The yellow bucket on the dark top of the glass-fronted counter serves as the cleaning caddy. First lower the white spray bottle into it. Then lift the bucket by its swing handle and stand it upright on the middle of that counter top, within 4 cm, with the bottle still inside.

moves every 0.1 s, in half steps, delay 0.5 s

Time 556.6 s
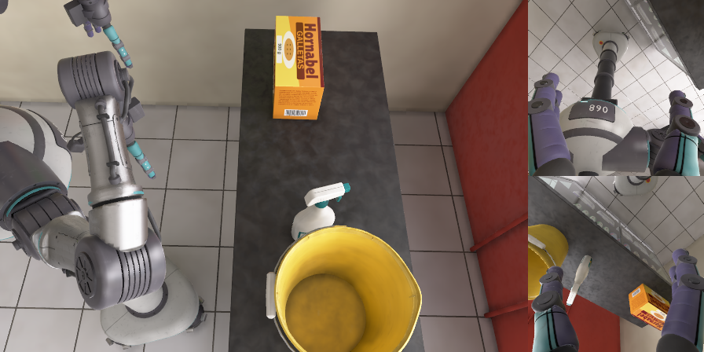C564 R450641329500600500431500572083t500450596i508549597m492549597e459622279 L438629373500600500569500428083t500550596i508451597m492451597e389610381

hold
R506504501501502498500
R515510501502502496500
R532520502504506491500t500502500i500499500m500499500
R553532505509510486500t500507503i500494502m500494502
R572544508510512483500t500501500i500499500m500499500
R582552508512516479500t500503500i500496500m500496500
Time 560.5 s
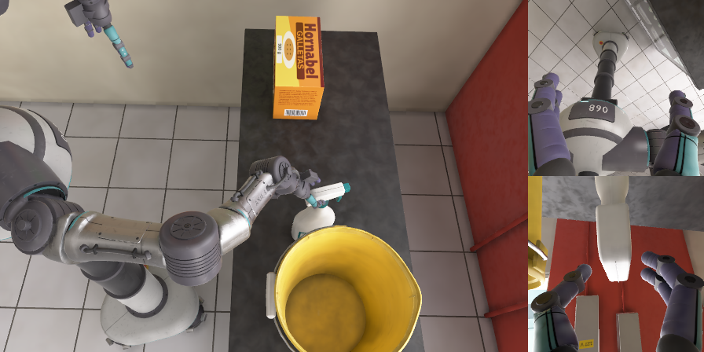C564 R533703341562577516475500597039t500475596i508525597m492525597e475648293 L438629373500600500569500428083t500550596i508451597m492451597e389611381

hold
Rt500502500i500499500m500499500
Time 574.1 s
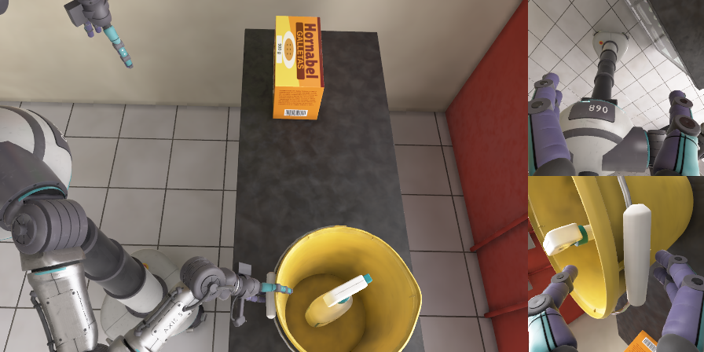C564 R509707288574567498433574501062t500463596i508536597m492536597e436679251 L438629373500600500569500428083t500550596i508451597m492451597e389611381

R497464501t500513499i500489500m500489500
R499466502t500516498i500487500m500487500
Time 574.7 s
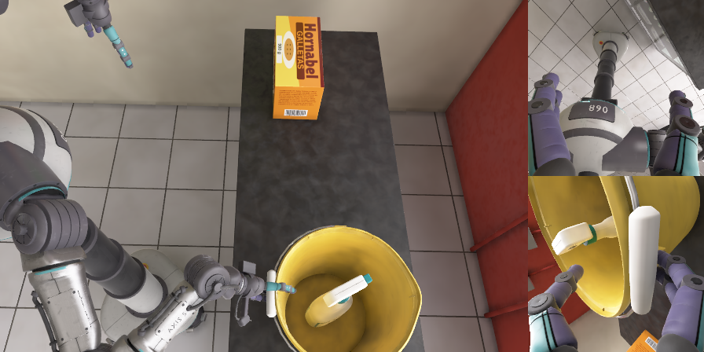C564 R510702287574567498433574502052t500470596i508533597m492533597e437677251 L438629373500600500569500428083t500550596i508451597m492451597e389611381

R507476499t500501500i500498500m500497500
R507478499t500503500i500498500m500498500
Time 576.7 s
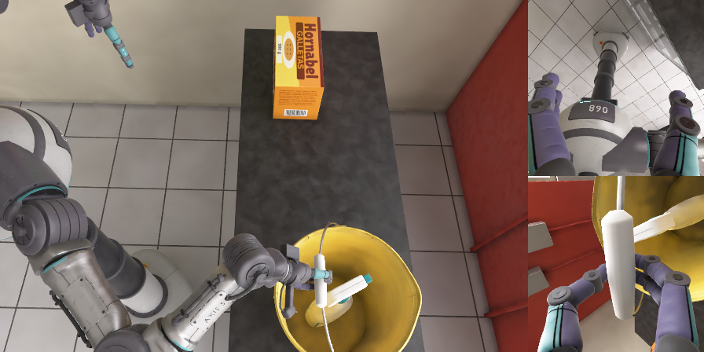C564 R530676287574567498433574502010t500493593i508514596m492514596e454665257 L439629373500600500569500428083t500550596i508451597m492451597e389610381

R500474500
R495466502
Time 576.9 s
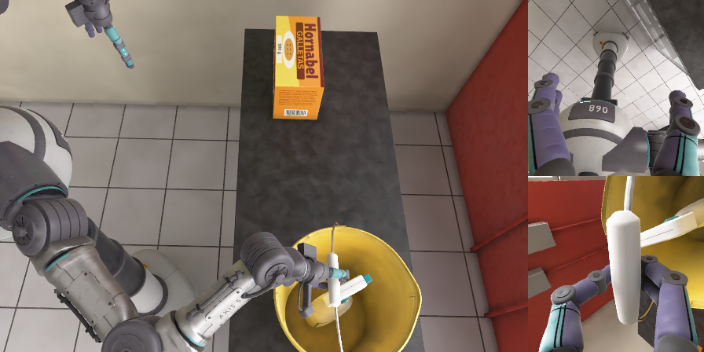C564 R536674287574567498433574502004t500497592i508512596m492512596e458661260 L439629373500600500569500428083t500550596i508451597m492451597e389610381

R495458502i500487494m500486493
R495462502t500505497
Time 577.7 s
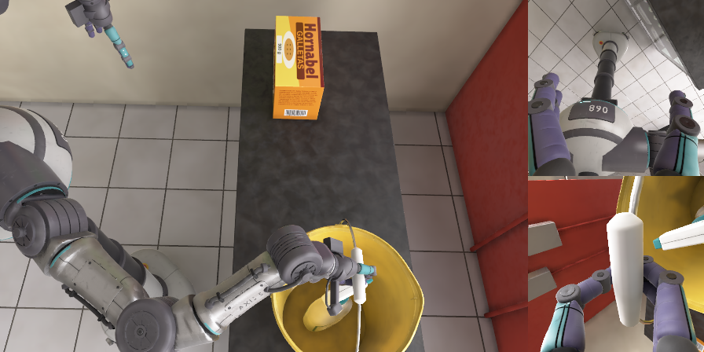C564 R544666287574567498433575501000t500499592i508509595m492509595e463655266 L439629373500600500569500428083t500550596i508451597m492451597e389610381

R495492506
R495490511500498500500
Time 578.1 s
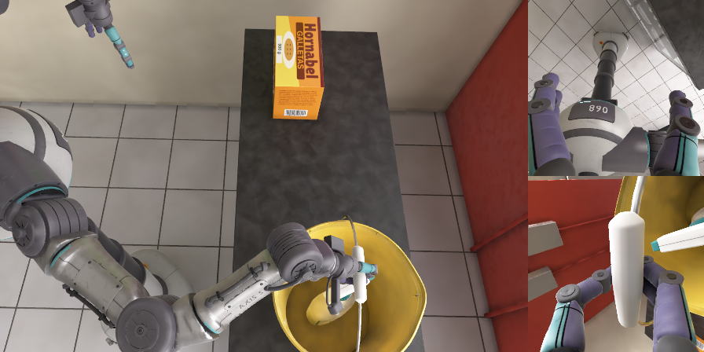C564 R544665287575567498433575502000t500499592i508509595m492509595e463655266 L439629373500600500569500428083t500550596i508451597m492451597e389610381

R496482545499496502500t500504498
R498480555500494500500
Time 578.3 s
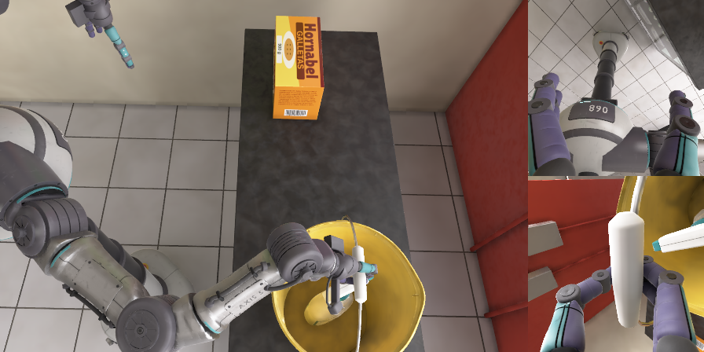C564 R544665287575567498433575502000t500499592i508509595m492509595e463655266 L439629373500600500569500428083t500550596i508451597m492451597e389610381

R498478565502492501500
R498476574502490501500t500505497i500488495
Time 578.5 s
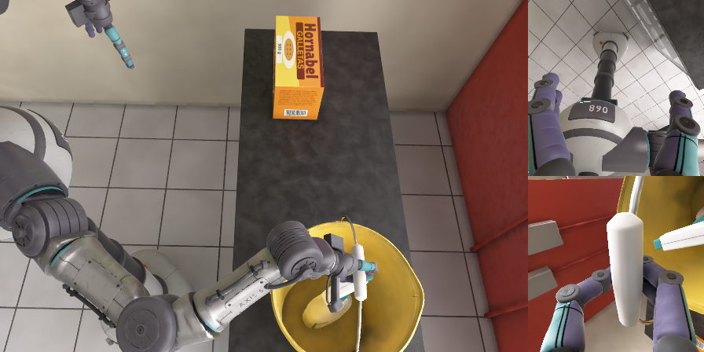C564 R544665288575567499433575501000t500499592i508509595m492509595e464654266 L439629373500600500569500428083t500550596i508451597m492451597e389610381

R499476586500490500500m500486493
R498478597500490500500
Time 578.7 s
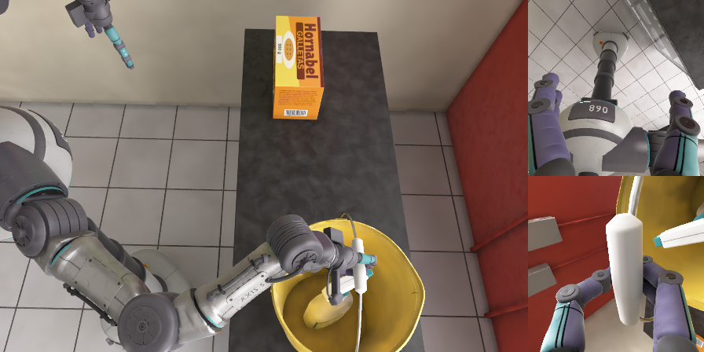C564 R544664291574567500433574500000t500499592i508508595m492509595e465653268 L439629373500600500569500428083t500550596i508451597m492451597e389610381

R497484603499488502500
R499488604499488502500i500488494
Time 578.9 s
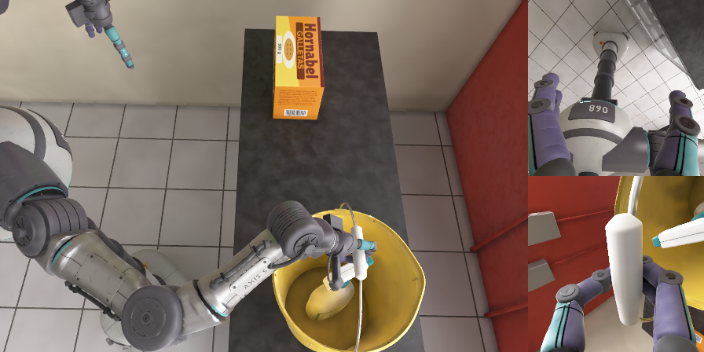C564 R544663297574567501433574498000t500499592i508508595m492509595e466651270 L439629373500600500569500428083t500550596i508451597m492451597e389610381

R499492604500488500500 L496498500
R499496604502488501500
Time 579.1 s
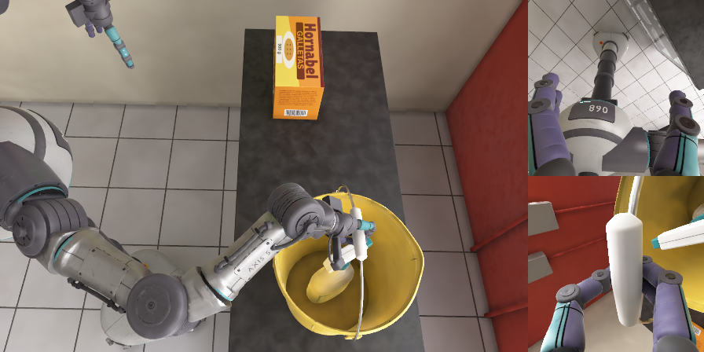C564 R544661305574567504433574496000t500499592i508508595m492509595e468649274 L439629373500600500569500428083t500550596i508451597m492451597e389610381

R498502601502488501500
R499506599500488500500t500504498
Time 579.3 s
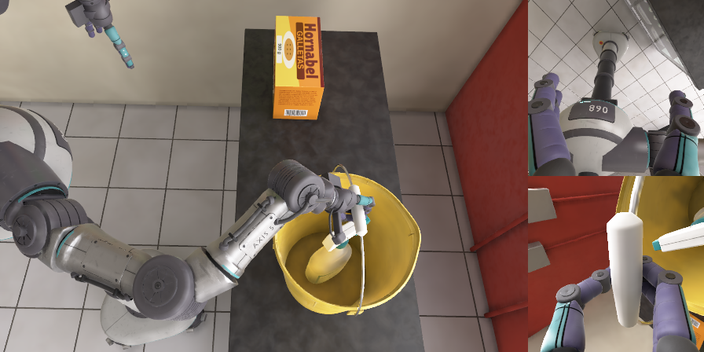C564 R545659315574567507434575494000t500499592i508508595m492508595e470645279 L439629373500600500569500428083t500550596i508451597m492451597e389610381

R498510592500488500500
R498514583500490500500
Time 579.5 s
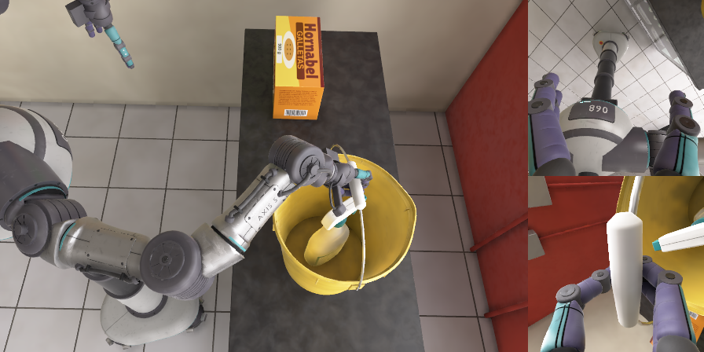C564 R545659327573567510434574490000t500499592i508508595m492508595e472643286 L439629373500600500569500428083t500550596i508451597m492451597e389610381

R497516572500492500500
R497518561500492500500
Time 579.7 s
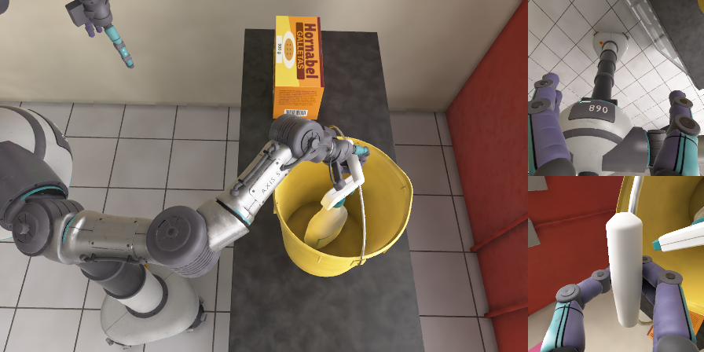C564 R545659338573567514434574488000t500499592i508508595m492508595e474641295 L439629373500600500569500428083t500550596i508451597m492451597e389610381

R497518547500494500500
R497518539500496500500
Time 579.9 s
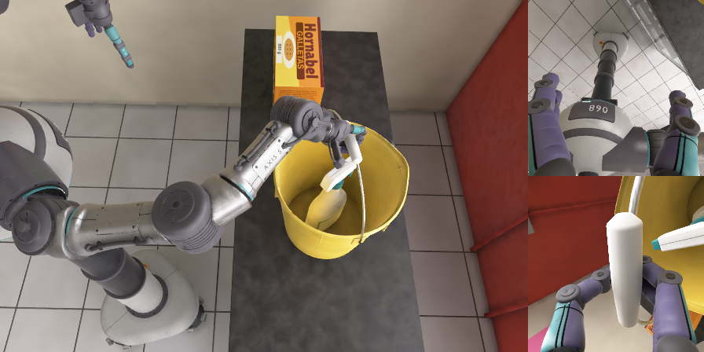C564 R546661349572567517435574485000t500499592i508508595m492508595e475640304 L439629373500600500569500428083t500550596i508451597m492451597e389610381

R496516527500496500500
R495514515
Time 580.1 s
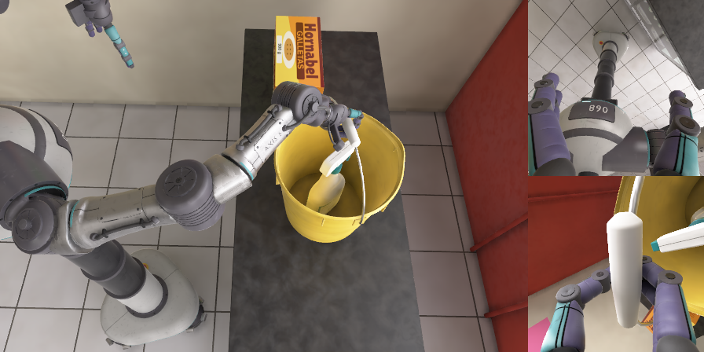C564 R546663359571567520435574482000t500499592i508508595m492508595e474641313 L439629373500600500569500428083t500550596i508451597m492451597e389610381

R495510506
R496508500
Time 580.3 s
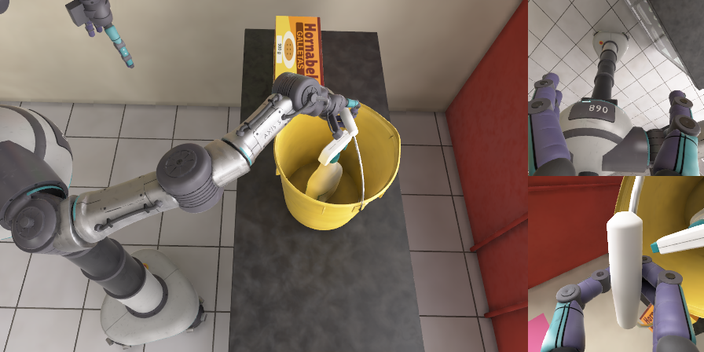C564 R546666366571567522436574480000t500499592i508508595m492508595e473644320 L439629373500600500569500428083t500550596i508451597m492451597e389610381

R495506497
R495504497
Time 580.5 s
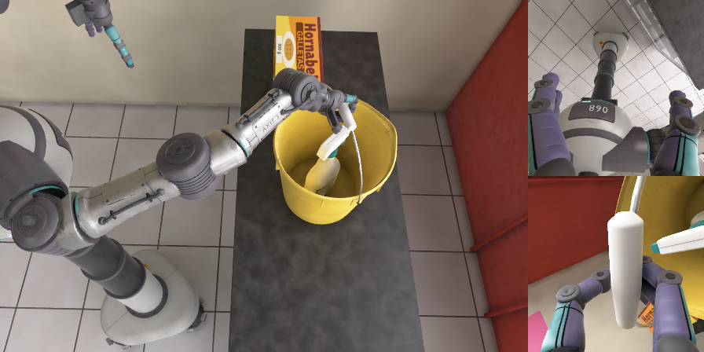C564 R546669371571567523436574479000t500499592i508508595m492508595e472646327 L439629373500600500569500428083t500550596i508451597m492451597e389610381

R496502500t500507497i500487495m500485493
R496500500m500487494
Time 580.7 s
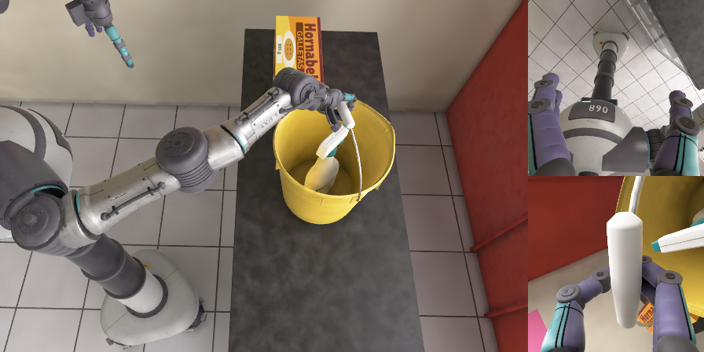C564 R546671373570567524437574479000t500499592i508508595m492508595e471648329 L439629373500600500569500428083t500550596i508451597m492451597e389610381

Rt500508496i500490496m500489495
Rt500509495m500489495
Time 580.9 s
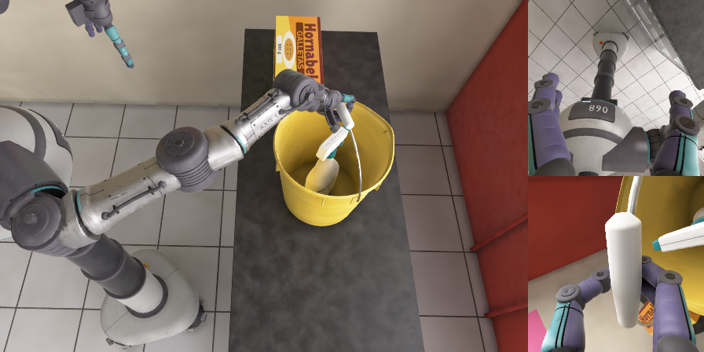C564 R546673373570567524437574479000t500499592i508508595m492508595e471649330 L439629373500600500569500428083t500550596i508451597m492451597e389610381

Rt500510495i500490496
hold
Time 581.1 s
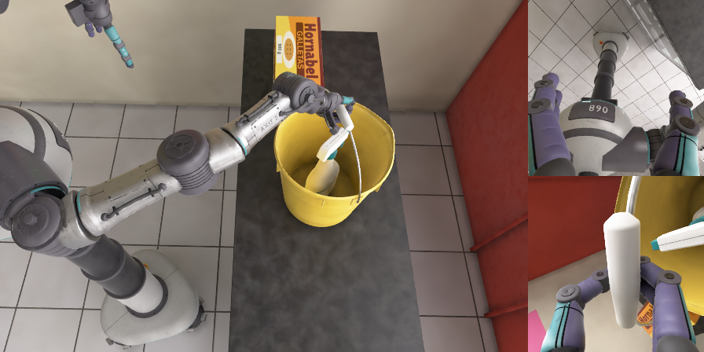C564 R546674373571567524437574479000t500499592i508506594m492506594e471649329 L439629373500600500569500428083t500550596i508451597m492451597e389610381

R499502502t500507496i500492497m500491496
Rt500502499i500497499m500497499
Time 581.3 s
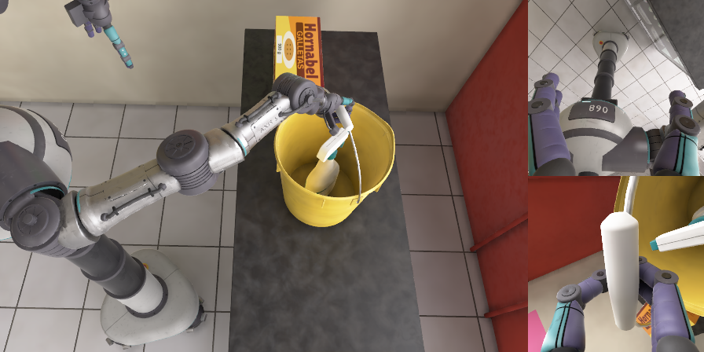C564 R546674373570567524437574479000t500499593i508504594m492504593e471649329 L438629373500600500569500428083t500550596i508451597m492451597e389610381

R498502499t500499500i500501500m500501500
R500500496
R503500495500502500500t500499500i500501500m500502500
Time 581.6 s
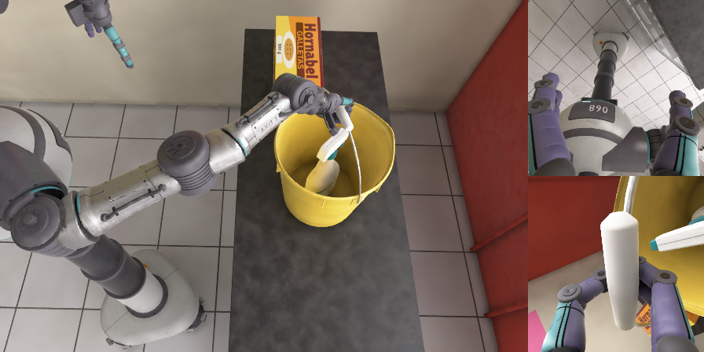C564 R546674373570567524437574479000t500500593i508504594m492504594e471649329 L439629373500600500569500428083t500550596i508451597m492451597e389610381

R501502494t500499500i500501500
R499504493498502499500t500497500i500503500m500503500
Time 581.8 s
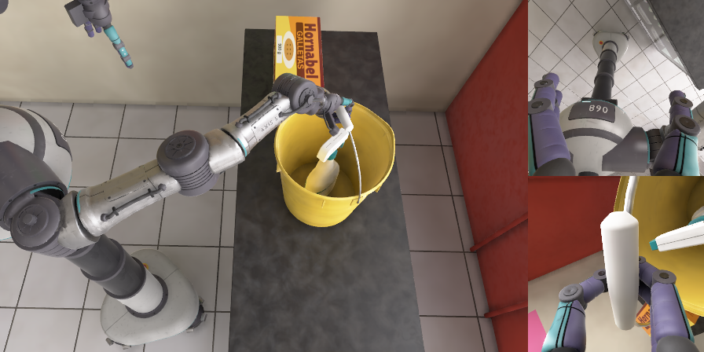C564 R546675373570567524437574479000t500500593i508503594m492503594e471650329 L438629373500600500569500428083t500550596i508451597m492451597e389610381

R493504492t500490501i500508500m500508501
R486506493t500485502i500513501m500513502e513494460
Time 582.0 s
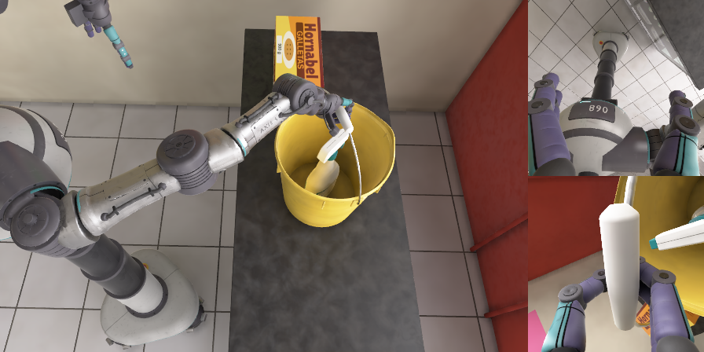C564 R546675373570567524437574479000t500499593i508504595m492504594e471650329 L438629373500600500569500428083t500550596i508451597m492451597e389610381

R481506493t500483502i500516502m500516502e513496460
R481506493501500498500t500483502i500516502m500516502
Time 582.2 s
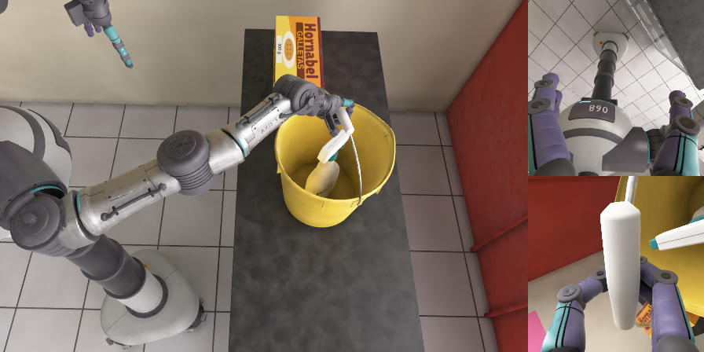C564 R546675372570567524436574479000t500498593i508505595m492505594e471650329 L438629373500600500569500428083t500550596i508451597m492451597e389610381

R480506495t500485501i500515501m500515501
R480506495t500486500i500514500m500514500
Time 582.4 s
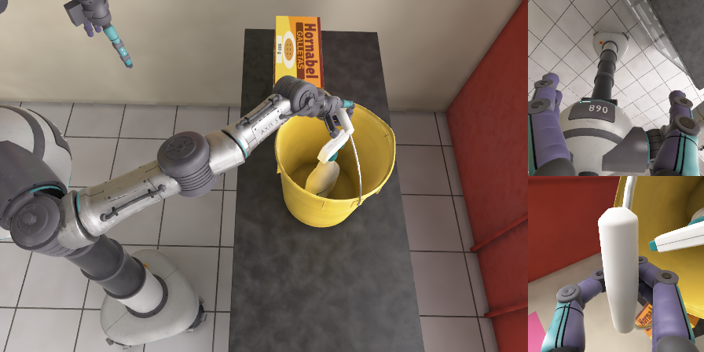C564 R546675372571567523437574479000t500498593i508506595m492506594e472650328 L438629373500600500569500428083t500550596i508451597m492451597e389610381

R478506494t500487500i500513500m500513500
R477510493501500498500i500509500m500508500
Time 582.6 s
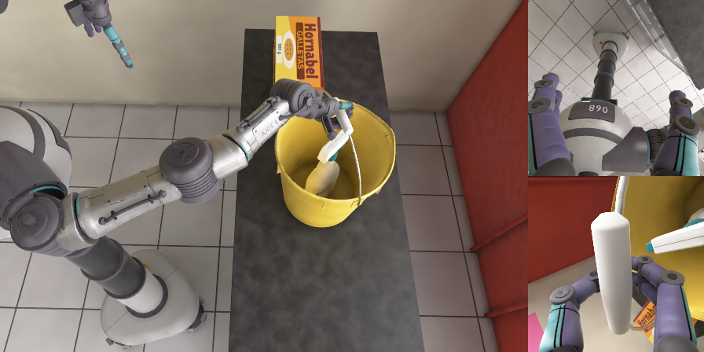C564 R545676371571567523437574479009t500491594i508511595m492511595e473649324 L438629373500600500569500428083t500550596i508451597m492451597e389610381

R477510491i500504500
R477508491501500498500
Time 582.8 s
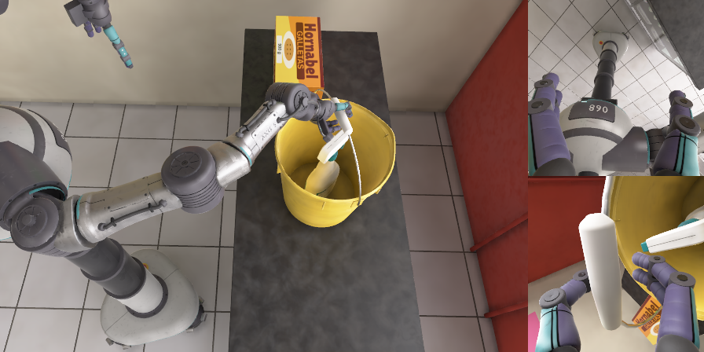C564 R543677370571566523437575479028t500481596i508520597m492520597e474648320 L438629373500600500569500428083t500550596i508451597m492451597e389610381

R477508493501500498500
R476508495
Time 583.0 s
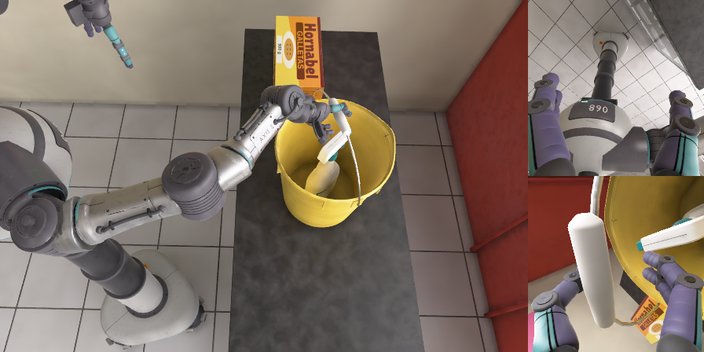C564 R541678370572566523437575479045t500472596i508528597m492529597e475647317 L438629373500600500569500428083t500550596i508451597m492451597e389610381

R478510494501500498500
R479512492
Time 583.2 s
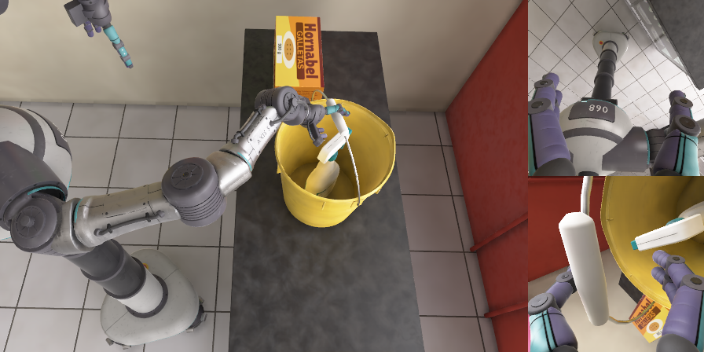C564 R538679369572565523438576480059t500465596i508535597m492535597e475647314 L438629373500600500569500428083t500550596i508451597m492451597e389610381

R480512495501500498500
R480512495
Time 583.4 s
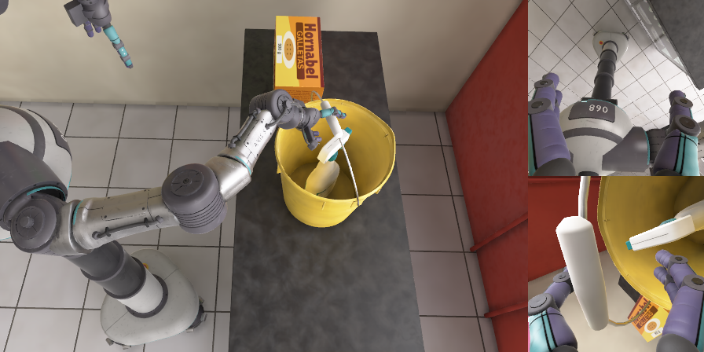C564 R536680368572565523438576480061t500464596i508536597m492536597e476646311 L438629373500600500569500428083t500550596i508451597m492451597e389610381

R480514495501500498500
R478514494502500496500
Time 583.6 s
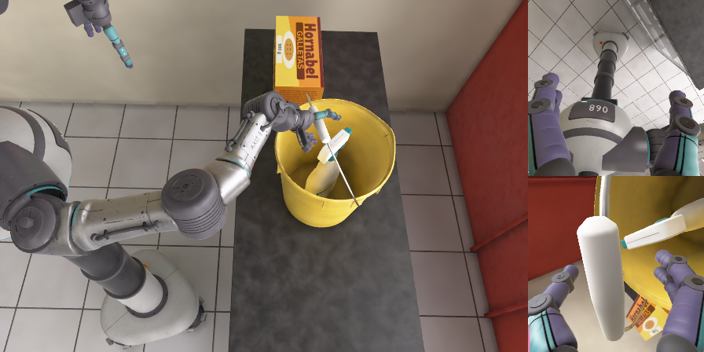C564 R534681367573564524439576480062t500463596i508536597m492536597e476646309 L438629373500600500569500428083t500550596i508451597m492451597e389610381

R471514491502500496500
R466516488500500496500
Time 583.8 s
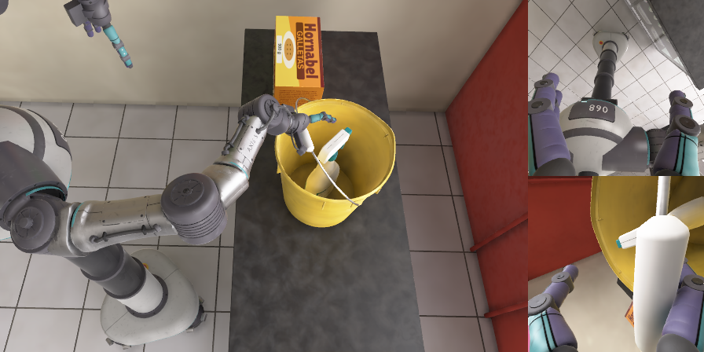C564 R531682367573564524439577480062t500463596i508536597m492536597e476646307 L438629373500600500569500428083t500550596i508451597m492451597e389610381

R463518489501500494500e501510480
R461518488503500495500e501514480
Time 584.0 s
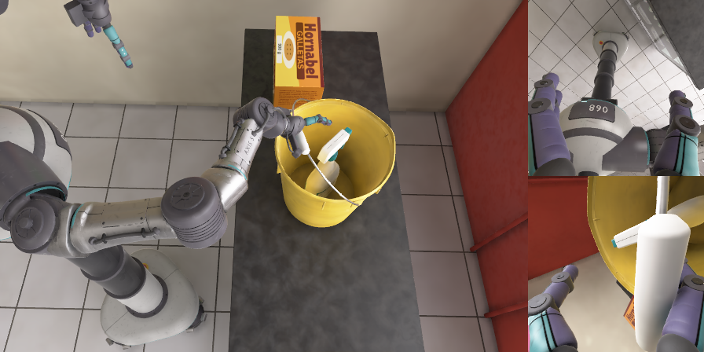C564 R529683366574563524440577481062t500463596i508536597m492536597e476646305 L438629373500600500569500428083t500550596i508451597m492451597e389610381

R461518488502500496500e501512485
R465522490502500496500e500508487
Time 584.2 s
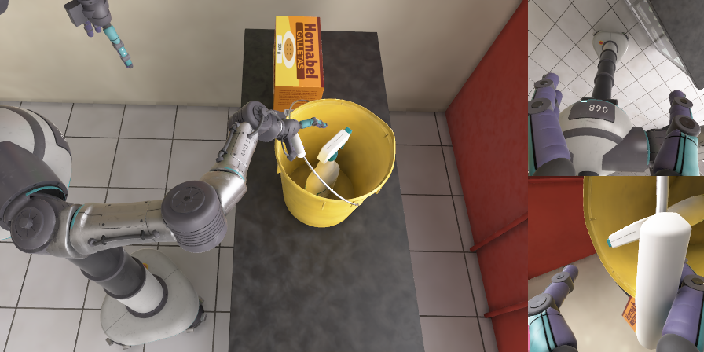C564 R527685365574562524441578481062t500463596i508536597m492536597e476647304 L438629373500600500569500428083t500550596i508451597m492451597e389610381

R471526491e501512494
R477532493e502516496
